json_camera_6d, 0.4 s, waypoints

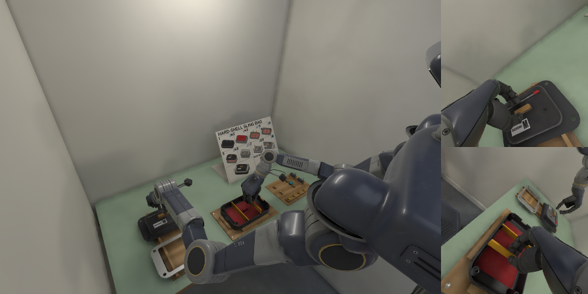R 148 257 1024, 3 80 59, -80 38 -46, 0, tips 15 40 124, 23 54 125, 6 53 125, -10 42 56, -22 42 51. L -249 267 934, -3 85 53, 60 44 -67, 20, tips 15 -30 124, 24 -64 125, 6 -65 126, -10 -40 66, -21 -39 60. Base. Camera 1623, 3 -85 -53
{"right": {"position": [0.148, 0.257, 1.024], "rotation": [0.596, 0.461, -0.657, -0.802, 0.375, -0.464], "gripper": 0.000, "thumb": [0.015, 0.040, 0.124], "index": [0.023, 0.054, 0.125], "middle": [0.006, 0.053, 0.125], "ring": [-0.010, 0.042, 0.056], "little": [-0.022, 0.042, 0.051]}, "left": {"position": [-0.249, 0.267, 0.934], "rotation": [0.797, -0.302, 0.524, 0.604, 0.437, -0.666], "gripper": 0.020, "thumb": [0.015, -0.030, 0.124], "index": [0.024, -0.064, 0.125], "middle": [0.006, -0.065, 0.126], "ring": [-0.010, -0.040, 0.066], "little": [-0.021, -0.039, 0.060]}, "base": [0.000, 0.000, 0.000]}

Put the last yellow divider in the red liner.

{"right": {"position": [0.148, 0.259, 1.027], "rotation": [0.592, 0.439, -0.676, -0.805, 0.368, -0.465], "gripper": 0.000, "thumb": [0.015, 0.056, 0.118], "index": [0.022, 0.047, 0.122], "middle": [0.006, 0.045, 0.122], "ring": [-0.010, 0.043, 0.056], "little": [-0.021, 0.041, 0.051]}, "left": {"position": [-0.249, 0.267, 0.934], "rotation": [0.797, -0.303, 0.523, 0.604, 0.437, -0.667], "gripper": 0.020, "thumb": [0.015, -0.030, 0.124], "index": [0.024, -0.064, 0.125], "middle": [0.006, -0.065, 0.125], "ring": [-0.010, -0.040, 0.066], "little": [-0.021, -0.039, 0.059]}, "base": [0.000, 0.000, 0.000]}
